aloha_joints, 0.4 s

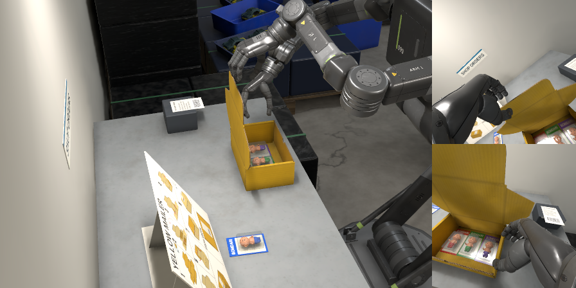R joints 47 54 -62 110 46 -47 73, 488 -155 121, 2 53 -85, 100 -9 -4, 56, tips 15 10 125, 21 81 126, 4 81 125, -13 81 122, -27 83 109. L joints 89 15 -72 94 41 -91 68, 559 -10 350, 23 0 -97, -97 3 -23, 30, tips 15 -25 124, 21 -69 125, 4 -70 125, -12 -70 122, -27 -72 109. Torso joints 349. Base. Camera 842 1338 1085, -11 -81 -58, -98 17 -5
[1.554, 0.263, -1.263, 1.637, 0.717, -1.596, 1.185, 0.31, 0.015, -0.025, 0.124, 0.021, -0.069, 0.125, 0.004, -0.070, 0.125, -0.012, -0.070, 0.122, -0.027, -0.072, 0.109, 0.819, 0.942, -1.081, 1.916, 0.805, -0.823, 1.281, 0.58, 0.015, 0.010, 0.125, 0.021, 0.081, 0.126, 0.004, 0.081, 0.125, -0.013, 0.081, 0.122, -0.027, 0.083, 0.109, 0.349, 0.000, 0.000, 0.000]

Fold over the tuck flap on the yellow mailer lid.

[1.549, 0.181, -1.280, 1.496, 0.666, -1.543, 1.184, 0.31, 0.015, -0.025, 0.124, 0.021, -0.069, 0.125, 0.004, -0.070, 0.125, -0.012, -0.071, 0.122, -0.027, -0.072, 0.109, 0.818, 0.941, -1.080, 1.917, 0.804, -0.820, 1.282, 0.51, 0.015, 0.013, 0.125, 0.021, 0.080, 0.126, 0.004, 0.080, 0.125, -0.013, 0.081, 0.122, -0.027, 0.083, 0.109, 0.349, 0.000, 0.000, 0.000]
